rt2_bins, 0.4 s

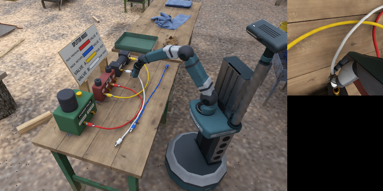R 484 -508 877, 22 -86 -47, 28 51 -81, 2, tips 15 34 124, 16 57 126, 7 45 63. Base. Camera 715 839 1872, -18 -71 -68, -97 24 0

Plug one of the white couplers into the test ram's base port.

0 141 120 128 128 127 127 255 128 128 128 128 128 128 128 128 128 128 128 128
